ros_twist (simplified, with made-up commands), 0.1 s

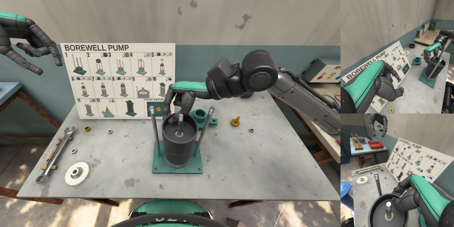R 345 4 187, -31 43 -85, 77 64 4, 0, tips 16 36 124, 24 51 125, 6 51 125, -10 43 56, -22 42 51. L 404 288 309, -32 -44 -84, -82 58 1, 16, tips 15 -25 124, 16 -69 126, 6 -43 74, -10 -40 66, -22 -40 59. Base. Head 0 45. Camera 124 0 474, 63 0 -78, 0 -100 0

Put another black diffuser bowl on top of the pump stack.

right_twist: {linear: {x: 0.000, y: 0.000, z: 0.000}, angular: {x: 0.00, y: 0.00, z: 0.00}}
right_gripper: {position: 0.002}
right_thumb: {thumb_x: 0.000, thumb_y: -0.010, thumb_z: -0.004}
right_index: {index_x: 0.001, index_y: 0.012, index_z: -0.004}
right_middle: {middle_x: 0.000, middle_y: 0.011, middle_z: -0.004}
right_ring: {ring_x: 0.000, ring_y: 0.000, ring_z: 0.000}
right_little: {little_x: 0.000, little_y: 0.000, little_z: 0.000}
left_twist: {linear: {x: 0.000, y: 0.000, z: 0.000}, angular: {x: 0.00, y: 0.00, z: 0.00}}
left_gripper: {position: 0.016}
left_thumb: {thumb_x: 0.000, thumb_y: 0.000, thumb_z: 0.000}
left_index: {index_x: 0.000, index_y: 0.000, index_z: 0.000}
left_middle: {middle_x: 0.000, middle_y: 0.000, middle_z: 0.000}
left_ring: {ring_x: 0.000, ring_y: 0.000, ring_z: 0.000}
left_little: {little_x: 0.000, little_y: 0.000, little_z: 0.000}
cmd_vel: {linear: {x: 0.000, y: 0.000}, angular: {z: 0.00}}
head: {pan: 0.00, tilt: 0.00}
